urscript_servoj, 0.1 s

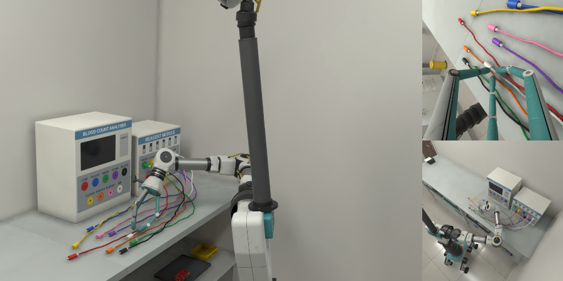R joints 100 85 -88 109 -58 67 -55, 504 -246 932, 19 61 -77, -22 -74 -64, 15, tips 0 -13 198, 12 7 198, -12 7 198. Torso joints 223. Base. Camera -2 1280 1660, 15 -96 -23, -98 -17 6
servoj([1.7517, 1.4907, -1.5421, 1.9089, -1.0151, 1.1679, -0.9574])
rq_move(234)
set_thumb([0.000, -0.013, 0.198])
set_index([0.012, 0.007, 0.198])
set_middle([-0.012, 0.007, 0.198])
set_torso([0.223])
set_base([0.000, 0.000, 0.0000])

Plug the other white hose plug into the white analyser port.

servoj([1.7617, 1.4544, -1.5347, 1.9030, -1.0679, 1.2154, -0.9236])
rq_move(237)
set_thumb([0.000, -0.013, 0.199])
set_index([0.011, 0.006, 0.200])
set_middle([-0.011, 0.007, 0.200])
set_base([0.000, 0.000, 0.0003])
